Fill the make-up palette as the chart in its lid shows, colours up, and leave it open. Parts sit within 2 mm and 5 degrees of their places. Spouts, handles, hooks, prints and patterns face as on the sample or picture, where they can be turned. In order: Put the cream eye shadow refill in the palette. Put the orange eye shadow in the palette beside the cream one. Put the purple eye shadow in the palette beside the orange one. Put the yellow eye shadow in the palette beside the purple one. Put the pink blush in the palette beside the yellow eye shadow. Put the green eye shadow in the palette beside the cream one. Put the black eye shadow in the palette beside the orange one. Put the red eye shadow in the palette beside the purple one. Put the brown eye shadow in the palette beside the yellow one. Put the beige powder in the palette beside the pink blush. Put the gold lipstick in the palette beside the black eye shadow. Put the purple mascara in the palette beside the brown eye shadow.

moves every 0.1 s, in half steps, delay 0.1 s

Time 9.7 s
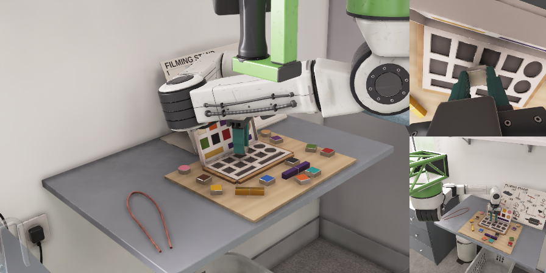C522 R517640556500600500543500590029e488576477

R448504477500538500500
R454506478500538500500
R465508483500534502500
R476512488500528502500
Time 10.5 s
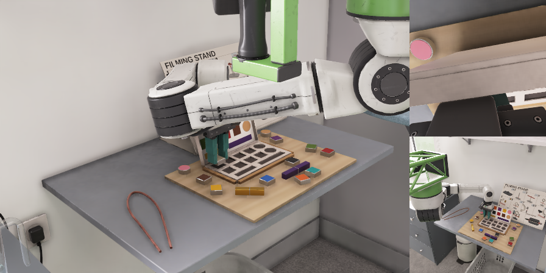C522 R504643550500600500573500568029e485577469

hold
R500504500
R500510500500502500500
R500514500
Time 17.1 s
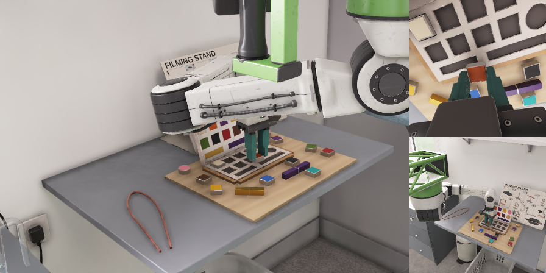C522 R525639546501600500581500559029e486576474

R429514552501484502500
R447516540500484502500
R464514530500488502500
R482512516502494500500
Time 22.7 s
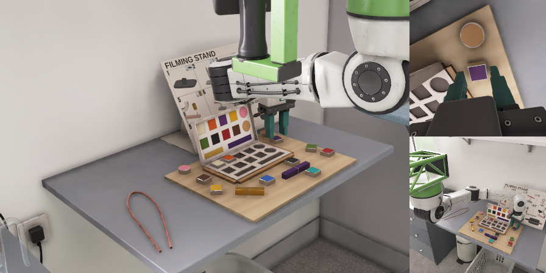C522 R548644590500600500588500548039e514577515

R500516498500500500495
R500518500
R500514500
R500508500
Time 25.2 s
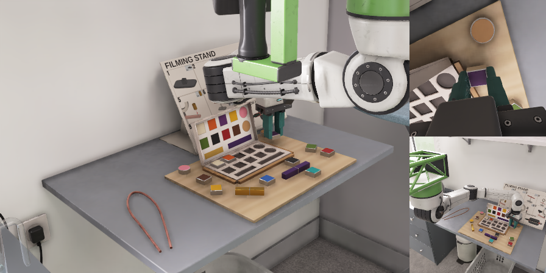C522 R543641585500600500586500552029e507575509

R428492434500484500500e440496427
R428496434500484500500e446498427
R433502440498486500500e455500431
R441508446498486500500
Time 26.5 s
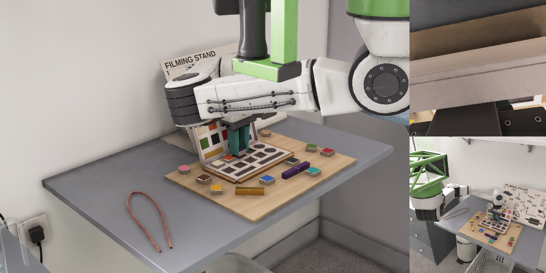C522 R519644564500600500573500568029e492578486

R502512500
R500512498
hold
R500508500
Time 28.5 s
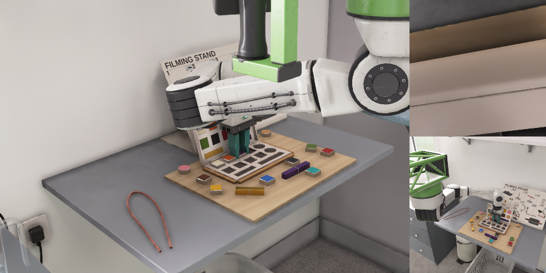C522 R519646564500600500573500568029e492579486

hold
hold
R500488500
R499478498500502500500
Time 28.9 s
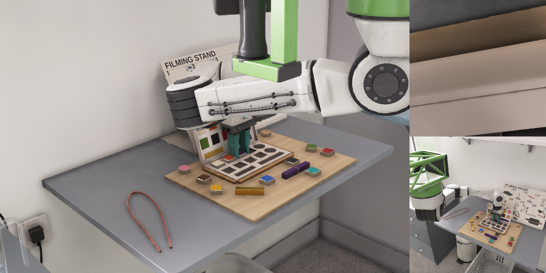C522 R519646564500600500573500568032e492579486

R493472480500510500500
R485474455500522500500
R476478430500530500500
R470484414500534500510e468484416
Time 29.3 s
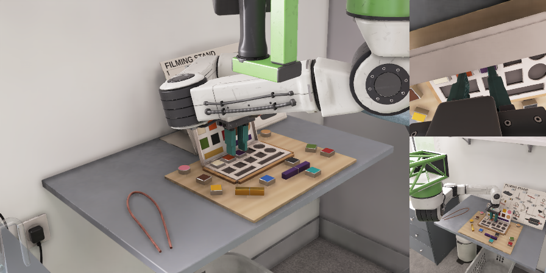C522 R516640555500600500582500557032e488577477

R468490407500536500500e470484406
R466494405500538500500e477490403
R468498405498538500500e482492401
R468502407498538500500e487490402
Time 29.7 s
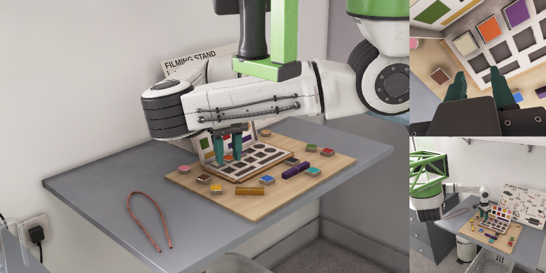C522 R509639535500600500595500533042e482574457

R470504414500536500500e494492408
R474508423500536500500e500494419
R479512443498532500500
R485514461498526500500
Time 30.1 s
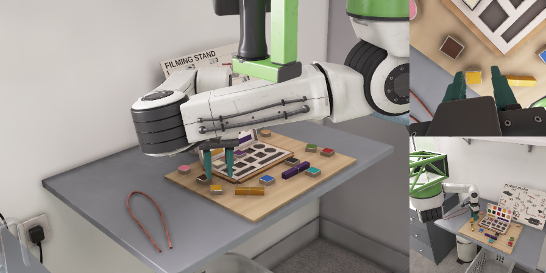C522 R503641519500600500600500507042e482573440

R492512482500516500500
R498510493
hold
hold
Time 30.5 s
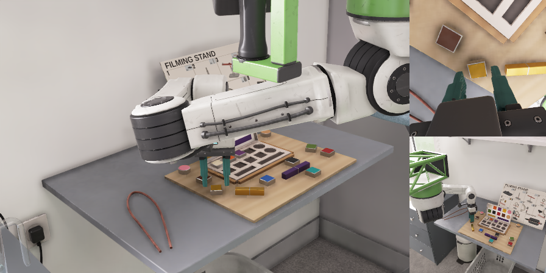C522 R502643517500600500600500500042e482574437

hold
R502510500
R502520500500498500492
R500520500
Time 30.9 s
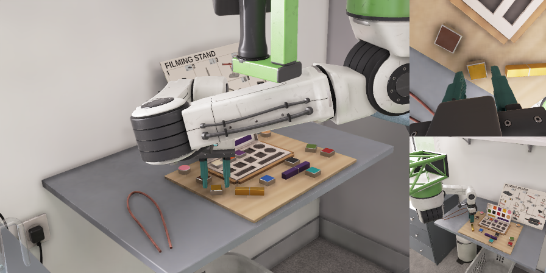C522 R502645517500600500600500500042e483575437

R500514500
R500508500
hold
hold
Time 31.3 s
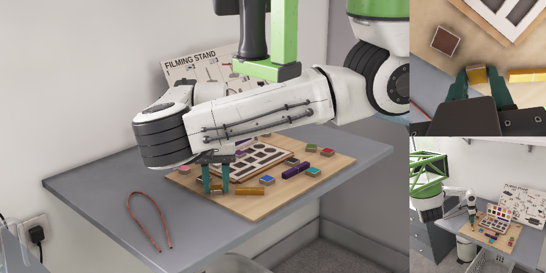C522 R502647517500600500600500501033e483576437

R500500500500500500491
hold
hold
hold
R500500500500500500496
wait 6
R502488500
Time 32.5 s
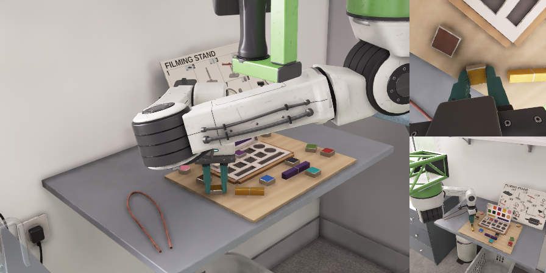C522 R502647517500600500600500501029e483576437

R503476503
R509470521500492500500
R518474544498482500500e494488550
R529480565498474500500e496492575
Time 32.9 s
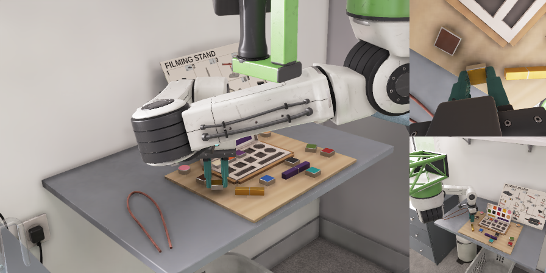C522 R503643518500600501600500503029e482575439

R538484580500470500500
R542490587502470500500
R542494589502470500500
R540496588500468500500e519506598
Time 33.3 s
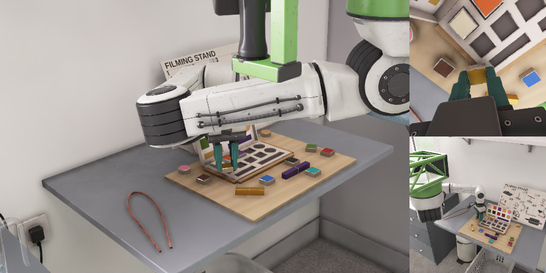C522 R511640537500600500597500526029e483575462

R542498589500468500500e523500597
R542500589500470500500
R540502586502470500500
R537504582502468500500
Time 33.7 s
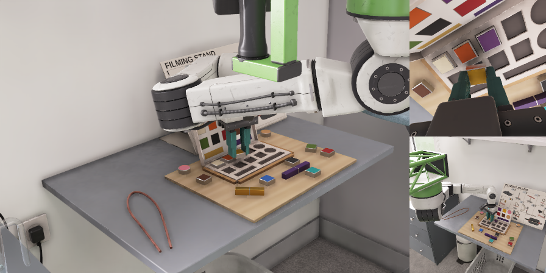C522 R520640556501600499588500548029e490576482

R533506572502470500500
R526510554502474500500e528502552
R516514535500478500500
R508512518500486500500
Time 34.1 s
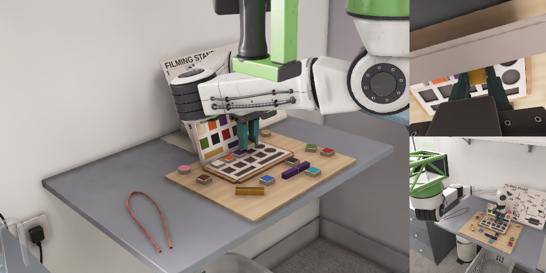C522 R526642569500600500576500565029e496577494

R503508505
R500504500
hold
hold
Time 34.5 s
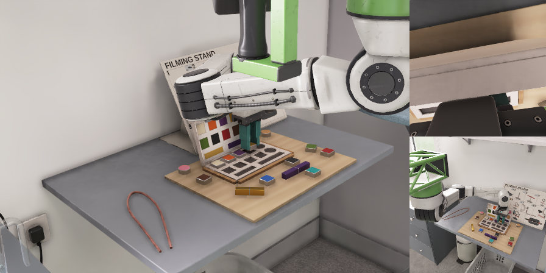C522 R527643571500600500573500568029e497578494

hold
R500504498
R499510498
R498512500
R500512500
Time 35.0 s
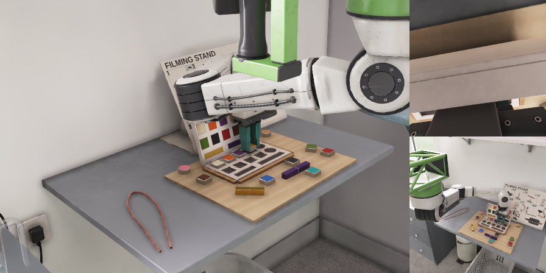C522 R527645571500600500573500568029e497579494

R502508500
hold
R500500500500500500505
hold
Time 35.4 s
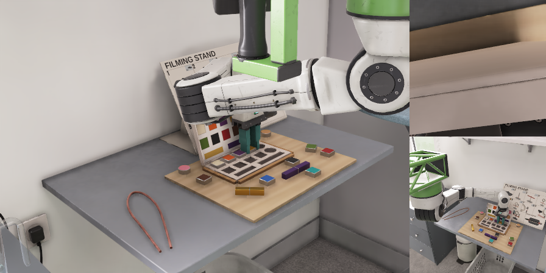C522 R527646571500600500573500568029e497580494

hold
hold
hold
hold
R500500500500500500510
R500500500500500500503
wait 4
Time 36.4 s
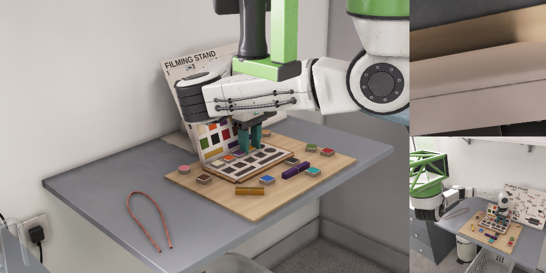C522 R527646571500600500573500568038e497580494

hold
hold
hold
R502488500
R499476498500502500500
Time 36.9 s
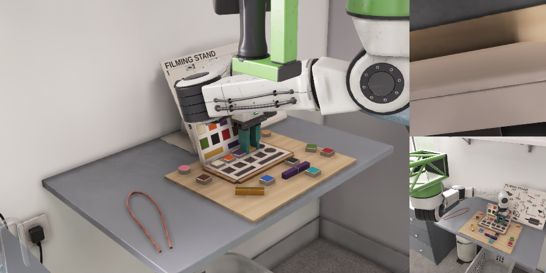C522 R527646570500600500573500568032e497580494

R482470481501508502500
R462472462503514503500
R443478440503522503500e460482430
R429484429501526502512e457482415
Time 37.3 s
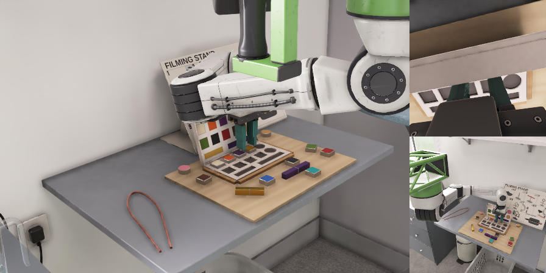C522 R522640565499600502578500563032e491576485

R420490426501526502500e461486408
R415494429504526501500e468492405
R411500434504526501500e475494409
R407504444503526503500e483496419
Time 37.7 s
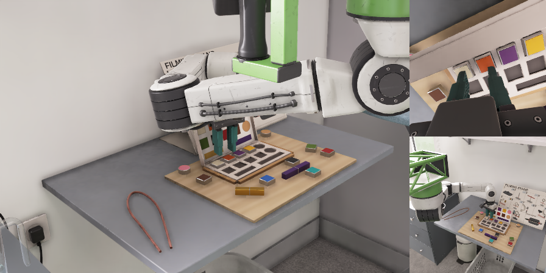C522 R504638550498600505589500546041e484574465

R410506463503526503500e490496442
R416508481504524501500
R435510502504522501500
R455510514502518500500
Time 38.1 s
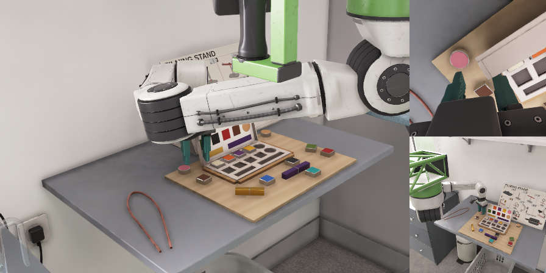C522 R488640543498600507595500531044e483574457

R480510514501512502500
R494508507
R500506500
R500502500
